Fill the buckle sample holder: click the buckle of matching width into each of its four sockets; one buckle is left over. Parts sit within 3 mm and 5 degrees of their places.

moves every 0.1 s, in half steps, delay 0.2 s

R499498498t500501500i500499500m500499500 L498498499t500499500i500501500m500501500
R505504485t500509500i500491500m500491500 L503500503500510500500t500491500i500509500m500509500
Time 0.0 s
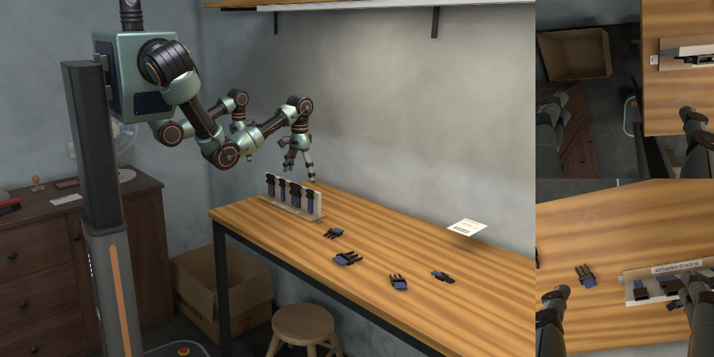C519 R524629633500600500450500587126t500425646i512574647m488574647e460596594 L469634716500600500550500413126t500575645i512426647m488426647e404600678

R515516465498498499500t500512500i500488500m500488500 L510502509500526500500t500488500i500512500m500512500
R527532437496496499500t500511500i500489500m500489500 L518504518500546500500t500489500i500511500m500511500
R539544413496494499500t500508499i500490499m500490499 L525506526502564501500t500492500i500511500m500511500
R546552397496492501500t500507500i500489500m500489500 L530510532502576501500t500493500i500511500m500511500
R547554393496494501500t500506500i500489500m500489500 L533510531500578500500t500494500i500511500m500511500
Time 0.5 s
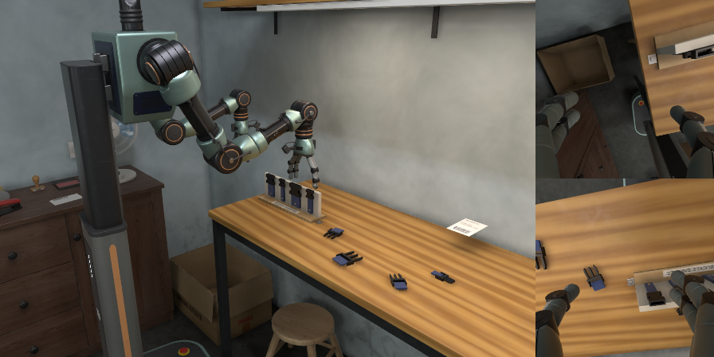C519 R529633624500600498448502586107t500437646i512561647m488561647e462597588 L472635719500600500528500404107t500563646i512438647m488438647e405599680

R546554391496496501500t500506500i500488500m500488500 L534510533498580499500t500494500i500511500m500511500
R545554392498496499500t500507500i500496500m500496500 L531510536498580499500t500494500i500511500m500511500
R546552395t500508500i500496500m500496500 L526508531501570498500t500493500i500511500m500511500
R546552397500502500500t500508500i500497500m500497500 L520506523501552498500t500492500i500511500m500511500
R547552393502506501500t500501500i500495500m500495500 L512502514501534498500t500491500i500512500m500512500
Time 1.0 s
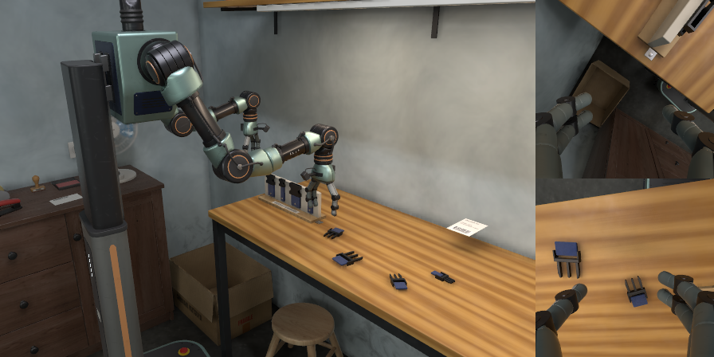C519 R541648597500600495444504583083t500447646i512547647m488547647e470598565 L481639728499600500459499409082t500554646i512455647m488455647e413593688

R548552391506508500500t500513500i500485499m500485499 Lt500491500i500505500m500505500
R538544407507510498500t500502500i500499500m500499500 Lt500491500i500505500m500505500
R531534426505510497500t500509499i500495499m500495499 Lt500491500
R517520457503508497500t500497499i500507500m500507500 Lt500497499i500504499m500504499
Lt500486497i500513497m500513497
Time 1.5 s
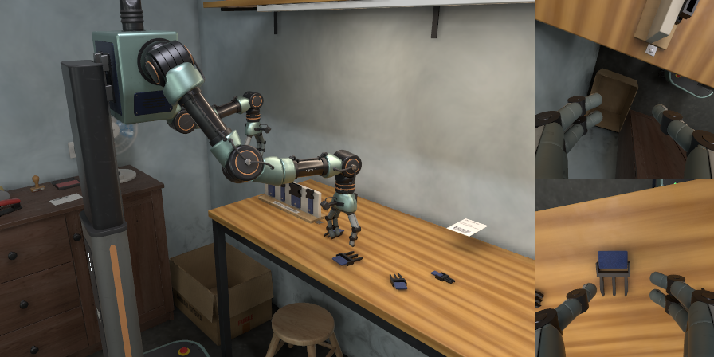C519 R553661571499600499450500586065t500457646i512539647m488539647e478593549 L484639730500600500442500419058t500541646i512466647m488466647e415591690

R498498499501500498500t500496500 Lt500498500i500501500m500501500
Lt500488498i500507499m500507499
Lt500502501i500494501m500494501
hold
Lt500504501
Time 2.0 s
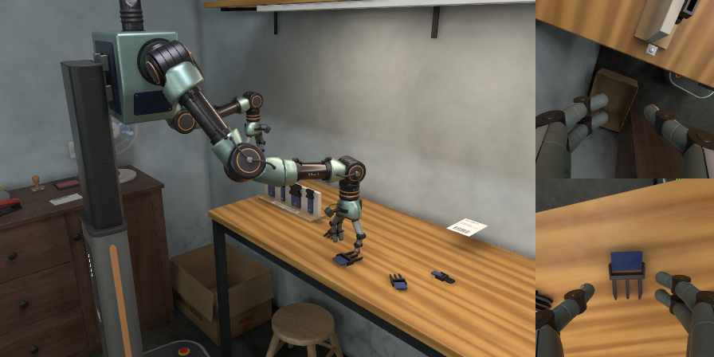C519 R555663567500600500451500587072t500455645i512544646m488544646e479591546 L484639730500600500442500419039t500530645i512473646m488473646e415591690

R494496500 L496496499
hold
R496496501
L496498501
hold
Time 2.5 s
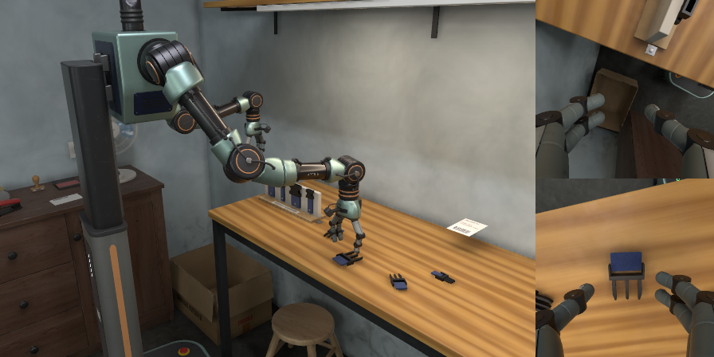C519 R555663567500600500451500587073t500455645i512544646m488544646e479591546 L483639730500600500442500419047t500533645i512468646m488468646e415591690

R496502499
R494522500500502500500
R491544502500504500500
R491552503
R494546500
R496532501
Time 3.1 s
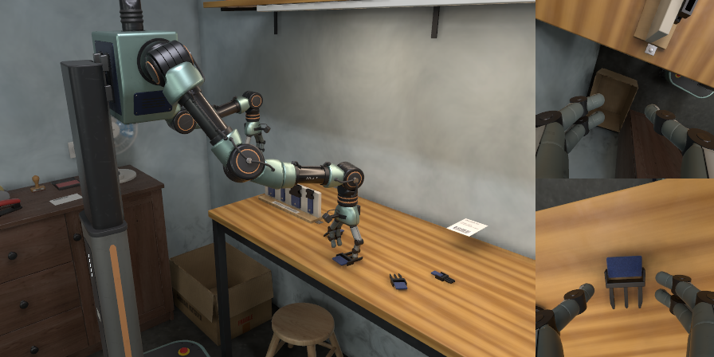C519 R554669567500600500453500588073t500455645i512544646m488544646e479592548 L483639730500600500442500419047t500533645i512468646m488468646e415591690

R498520501
R498506499
hold
hold
hold
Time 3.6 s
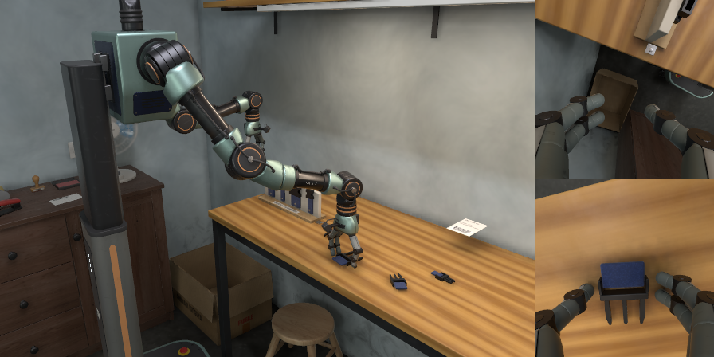C519 R554675568500600501453499588073t500455645i512544646m488544646e480591551 L483639730500600500442500419047t500533645i512468646m488468646e415591690

Rt500505500i500495500m500495500
hold
Rt500505500
Rt500505500i500495500m500495500
Rt500505500i500495500m500495500
Rt500505500
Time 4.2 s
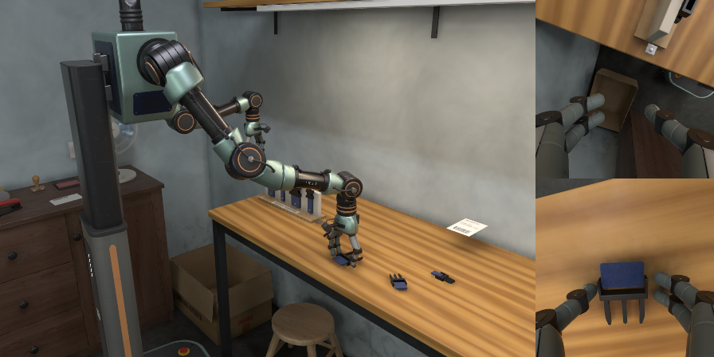C519 R554675568500600501453499588066t500459645i512542646m488542646e480591551 L483639731500600500442500419047t500533645i512468646m488468646e415591690

Rt500505500i500495500m500495500
Rt500505500m500495500
Rt500505500i500495500
Rt500505500i500495501m500495501
Rt500501500
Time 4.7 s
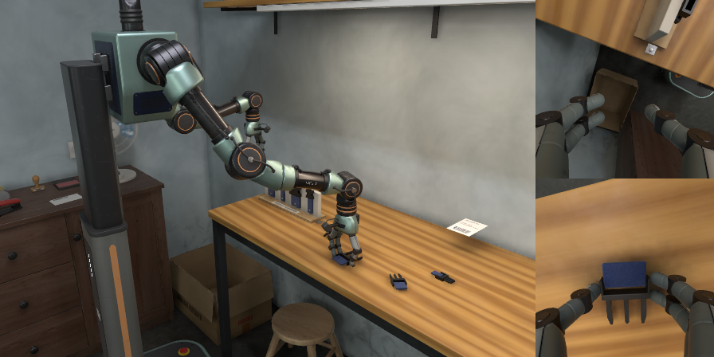C519 R554675568500600500453500588056t500464646i512537646m488537646e480591551 L483639730500600500442500419047t500533645i512468646m488468646e415591690

Ri500500501m500500501
R497504497t500515497i500490499m500490499
Rt500529491i500480495m500480495
R497500497t500537486i500472492m500472492
R498482501497502497500t500534486
R496462505497510491500t500535486i500470492m500470492
R494446519501532477500
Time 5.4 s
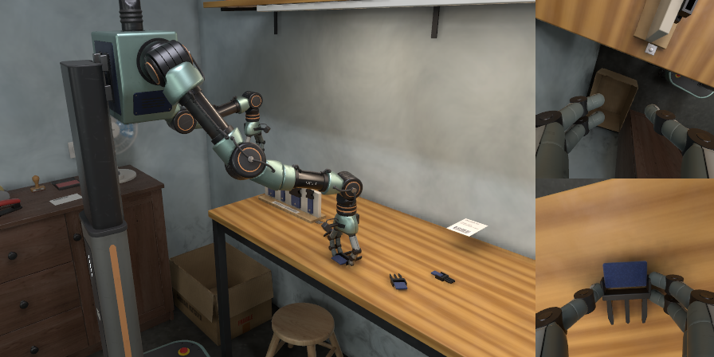C519 R554675568500600501453499588051t500467645i512536646m488536646e480591551 L483639731500600500442500419047t500533645i512468646m488468646e415591690

R488440532508556467500
R487440550520574462500
R488444561532582462500
R488450567546588464500
R490456568557586469500
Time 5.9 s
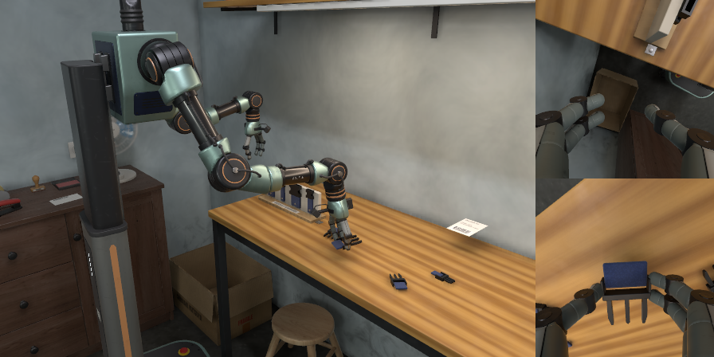C519 R553663574521598502487501599051t500468645i512536646m488536646e467597543 L483639730500600500442500419047t500533645i512468646m488468646e415591690

R490460568566584474500
R489460564573578480500
R488462561580574484500
R490464560584570490500
R490466560587566495500
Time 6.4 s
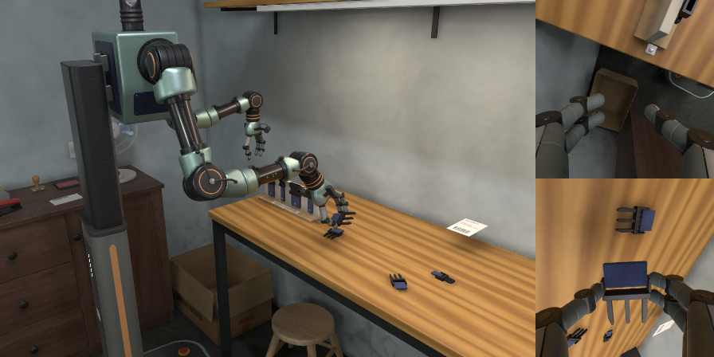C519 R551651592553582520551450570051t500468645i512536646m488536646e451602540 L483639730500600500442500419047t500533645i512468646m488468646e415591690

R491464558590560500500
R491466558593554503500
R491468556594550506500
R491468556598544509500
R491468556598540509500
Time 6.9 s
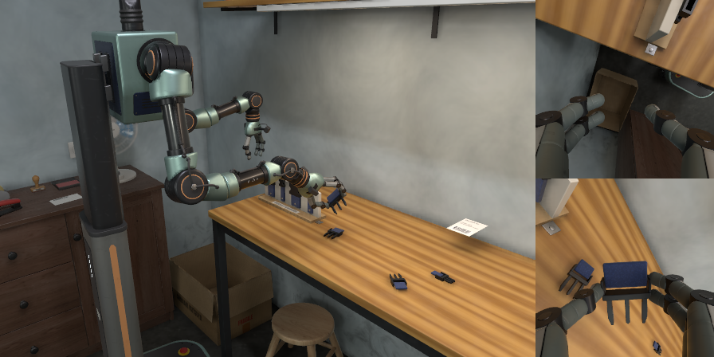C519 R550641610574554540566430472051t500468645i512536646m488536646e437606546 L483639730500600500442500419047t500533645i512468646m488468646e415591690

R492466560598532507500
R491464564594524501500
R494468555567512493500
R494472548543504488500
R495476536531500486500
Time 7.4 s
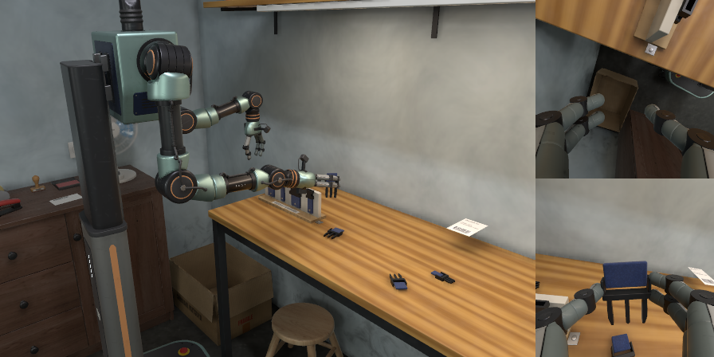C519 R548632625585519548551485416051t500468645i512536646m488536646e430607559 L483639730500600500442500419047t500533645i512468646m488468646e415591690

R495480532528500490500
R494488519519500493500
hold
R498498499
hold
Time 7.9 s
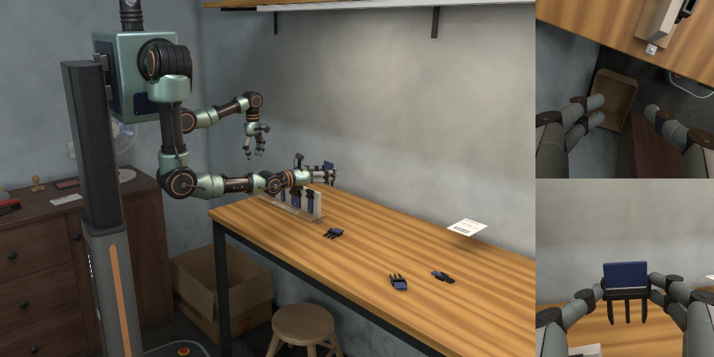C519 R548627634587501550550500413051t500468645i512536646m488536646e430607565 L483639731500600500442500419047t500533645i512468646m488468646e415591690

hold
hold
R501498498
hold
hold
R499498498
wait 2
B498503503
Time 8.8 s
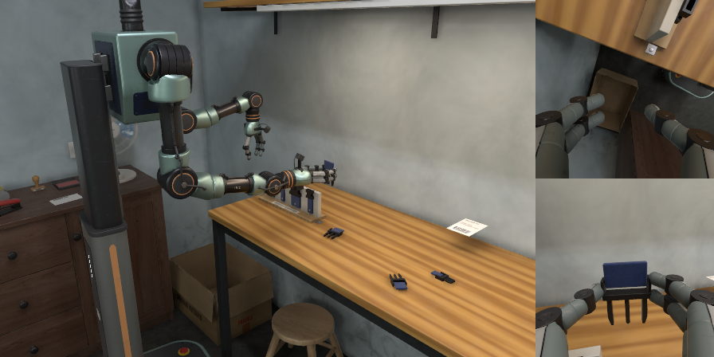C519 R548627633586500550550500414051t500468645i512536646m488536646e430607565 L483639731500600500442500419047t500533645i512468646m488468646e415591690

B492513511
B483526523
B475537533
B472540537
B475537534
B484525523
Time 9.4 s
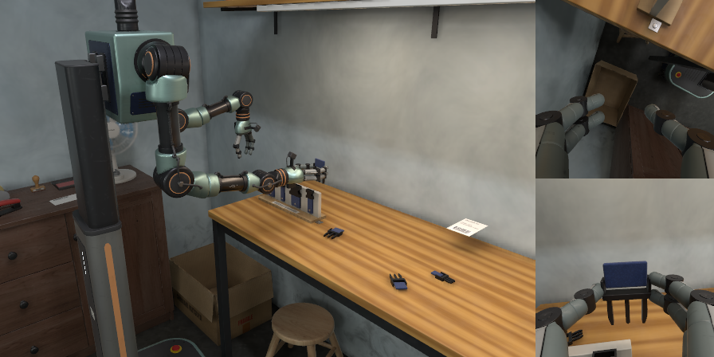C519 R538628646583501555555501417051t500468645i512536646m488536646e423607572 L468639740499600500447500415047t500533645i512468646m488468646e400591696

hold
hold
hold
Rt500534487m500470491
hold
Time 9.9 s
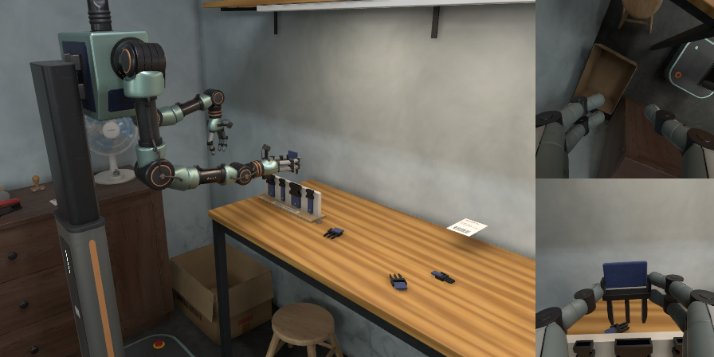C519 R520627664580500561561500420051t500468645i512536646m488536646e414607580 L444639752500600500453500412047t500533645i512468646m488468646e383591703

hold
hold
hold
hold
hold
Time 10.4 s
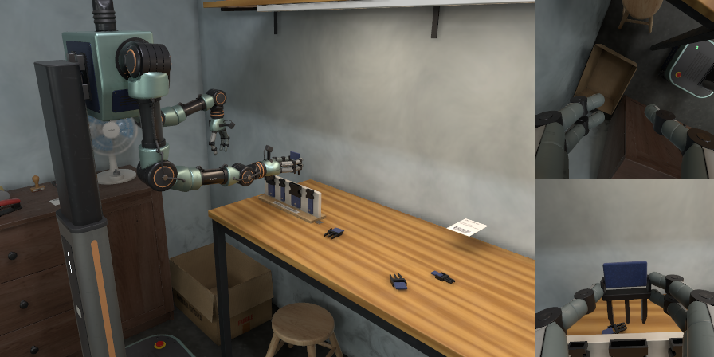C519 R520627663579500561561500421051t500468645i512536646m488535646e413607580 L444639752500600500453500412048t500533645i512468646m488468646e382591703

R501504498
R497526503500502500500
R498550506498506499500
R499542504
hold
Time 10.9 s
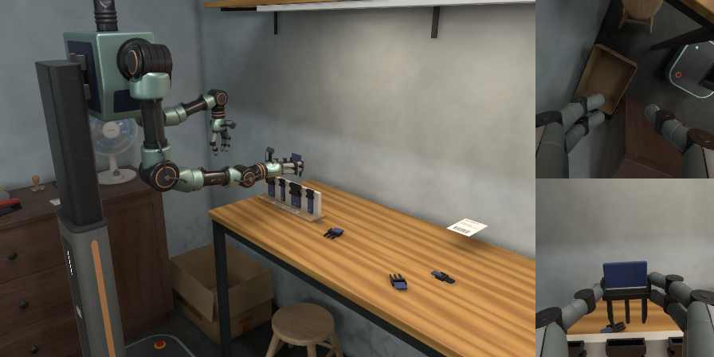C519 R522631663580501560560500420051t500468645i512536646m488535646e415607582 L445639751500600500453500412048t500533645i512468646m488468646e382591703

hold
hold
hold
hold
R496498501
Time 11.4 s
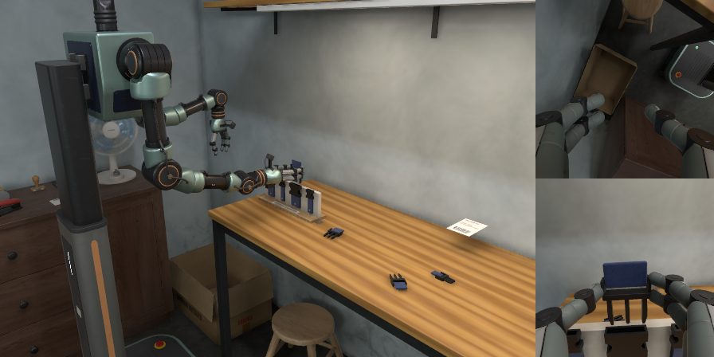C519 R522635664581501559559500419051t500468645i512536646m488535646e416607583 L445639751500600500453500412048t500533645i512468646m488468646e382591703

hold
hold
R498498499
hold
hold
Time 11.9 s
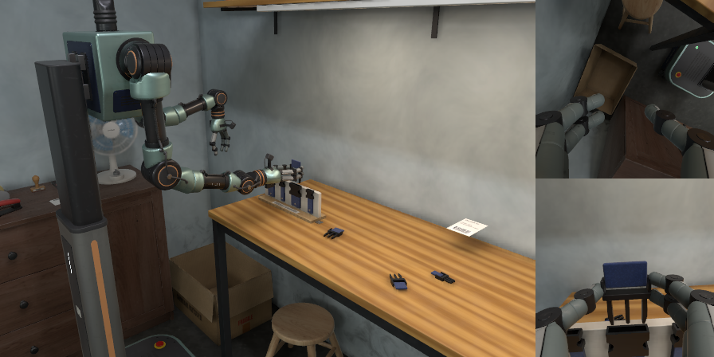C519 R522635664581501559559500419051t500468645i512536646m488535646e415607583 L445639751500600500453500412048t500533645i512468646m488468646e382591703

R496504499
R494512498501500498500
R494520498
R496522499
R499526498
R501528498
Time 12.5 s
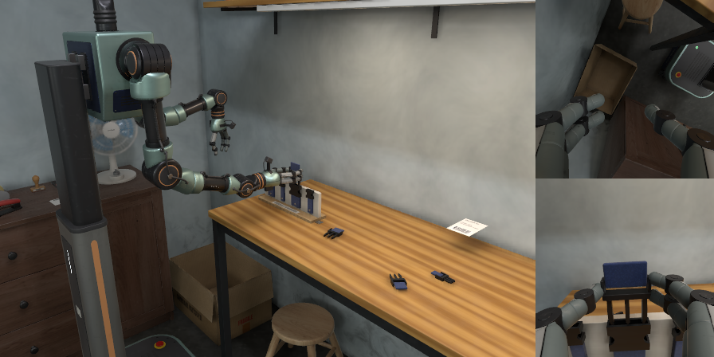C519 R521639664581500559559499419051t500468645i512536646m488535646e416607584 L445639751500600500453500412048t500533645i512468646m488468646e382591703

R501530498
R498530499
R498530499
R498528499
R498524499
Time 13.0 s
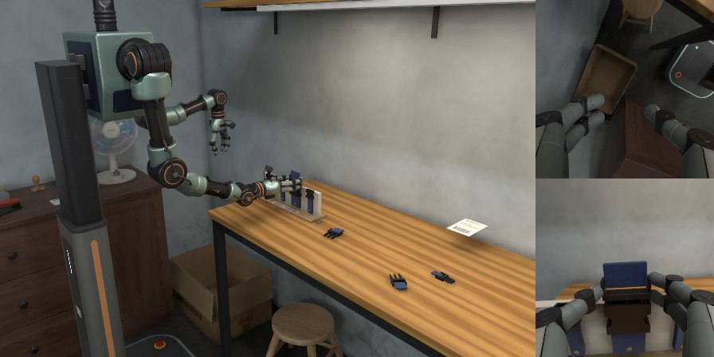C519 R521646664581500559559499419051t500468645i512536646m488535646e419607586 L445639751500600500453500412048t500533645i512468646m488468646e382591703

R498530499
R498532499
R498528499t500535486i500471492m500471492
R498510499
R498490499
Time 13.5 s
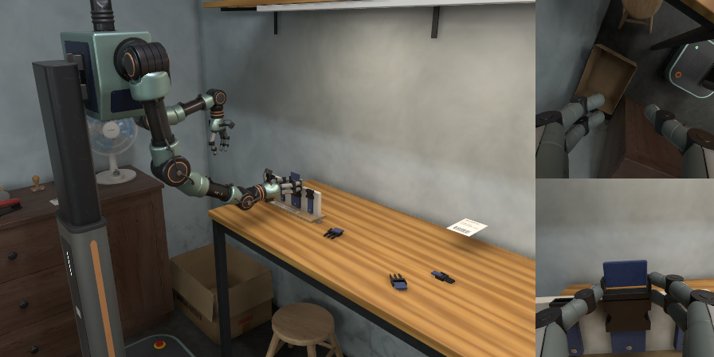C519 R521648664581497558558499419051t500468645i512536646m488536646e423606588 L444639751500600500453500412048t500533645i512468646m488468646e383590703

R498488499
R498488499
hold
hold
R498494499t500527491i500478495m500478495
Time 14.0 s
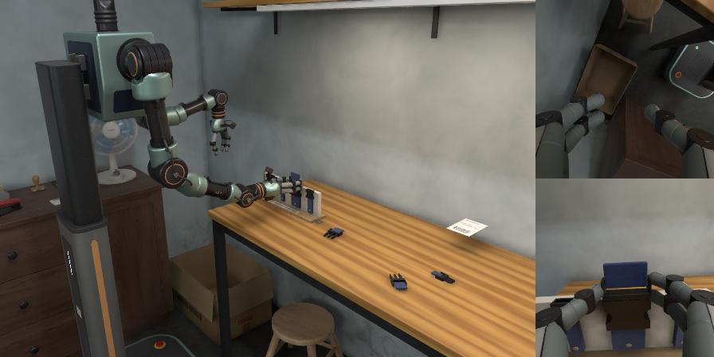C519 R521647664581501559559499419051t500468645i512536646m488536646e420607586 L445639751500600500453500412048t500533645i512468646m488468646e383591703

R498498499t500510498i500492499m500492499
R496498499t500499500i500501500m500501500
R493498496t500498500i500502500m500502500
R482496490t500497500i500503500m500503500
R474494484495500503500t500496500i500503500m500503500
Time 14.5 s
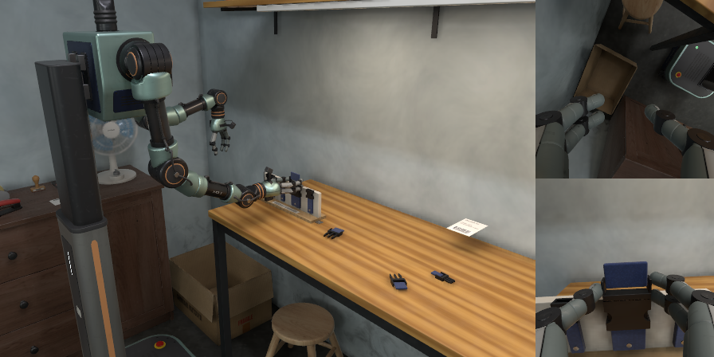C519 R521647664581500559559499419055t500466645i512538646m488538646e420607586 L445639751500600500453500412048t500533645i512468646m488468646e382591703

R476492484484498506500t500492500i500506500m500506500
R484490491473496506500i500503500m500503500
R489490495472494510500i500501500
R491490495475494513500
R493490494479496515500
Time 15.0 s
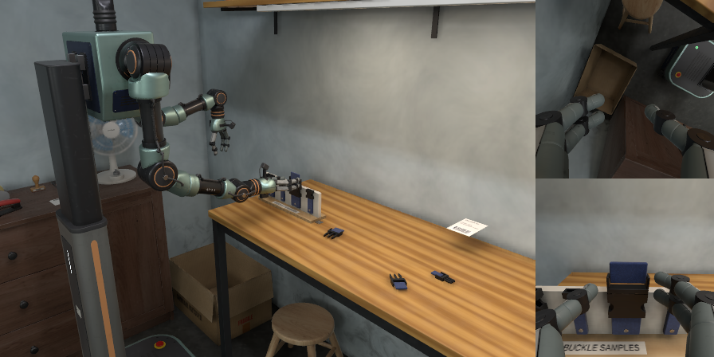C519 R516646661580511559560491421067t500458645i512543646m488543647e413607582 L445639751500600500453500412048t500533645i512468646m488468646e382591703

R493488496479496513500t500499501
R492482498469492512500
R492480500457486512500
R492478498447480511500
R494476500445476510500
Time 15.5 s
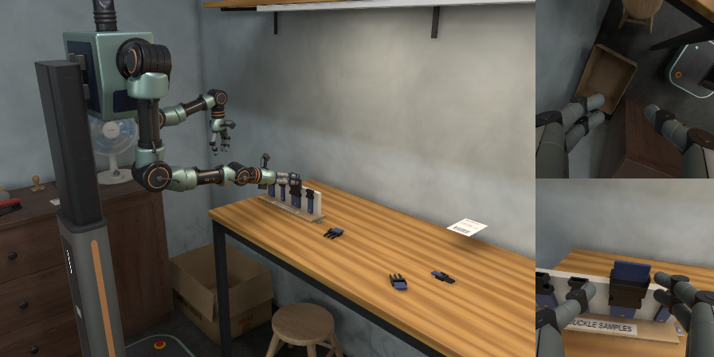C519 R514643661574534558566480428069t500457646i512542646m488543647e409607579 L445639751500600500453500412048t500533645i512468646m488468646e383591703

R496476501447474511500
R497476503446472513500
R497476503445468515500
R497474503445464517500
R497474503444458519500
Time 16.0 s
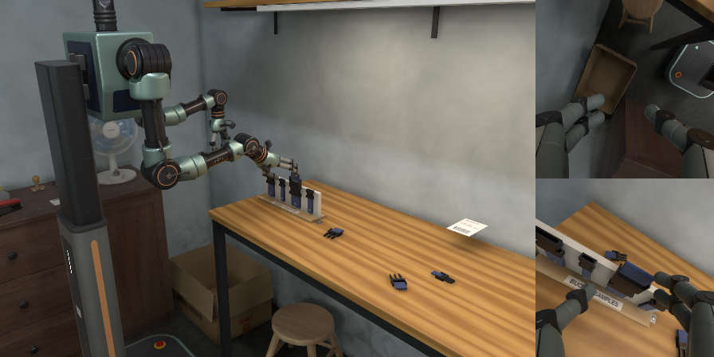C519 R513638661556567548582459461069t500456646i512542646m488543647e415607584 L445639751500600500453500412048t500533645i512468646m488468646e383591703

R496474505446454521500
R498474508447452524500
R498474508450450527500
R498472508451448529500
R498474506455450530500
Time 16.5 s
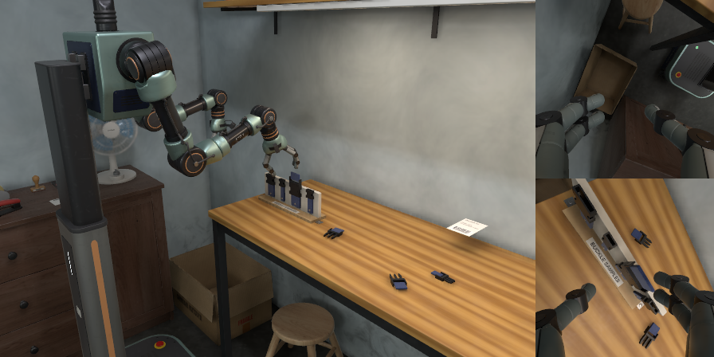C519 R512632663524594523593471521069t500457646i512542646m488543647e437600603 L445639751500600500453500412048t500533645i512468646m488468646e382591703

R498478506465458527500
R499484502477468522500
R498490499488482513500
hold
hold
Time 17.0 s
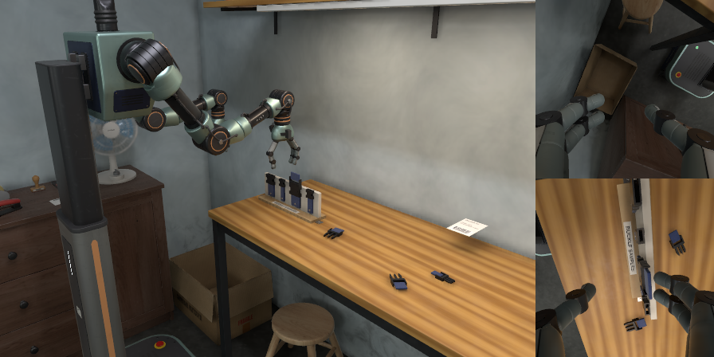C519 R512628664500600500583501555069t500457646i512542646m488543647e452589614 L445639751500600500453500412048t500533645i512468646m488468646e382591703

hold
hold
B500494500
B502483500
B503470500
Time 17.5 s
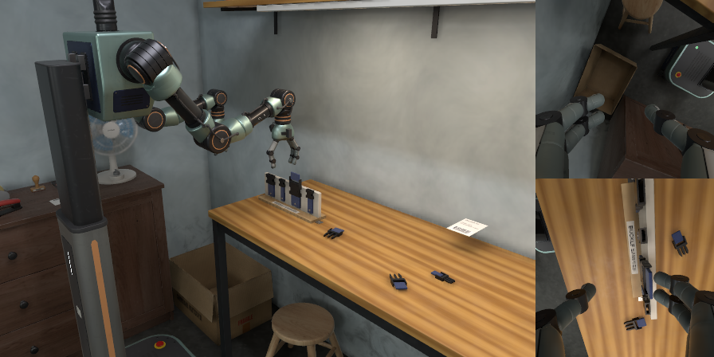C519 R511628663499600500583501556069t500457646i512542646m488543647e452589615 L445639751500600500453500412048t500533645i512468646m488468646e382591703

B505459500
B505449499
B506441499
B507435499
B507433499
